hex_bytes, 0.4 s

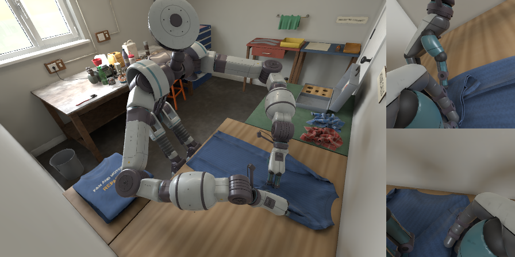R 292 767 401, 32 85 42, 80 -1 -60, 20, tips 21 38 154, 30 78 154, 6 78 154. L 312 776 513, -5 99 -13, 25 14 96, 0, tips 22 -53 149, 30 -68 152, 6 -72 153. Base. Camera 797, -5 63 77, 100 8 0

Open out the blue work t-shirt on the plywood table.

7F4806807800800800D2A8028057F28008008008008008008037FB7D2800800800FF08097DF7FE8028227F8800829804800800800
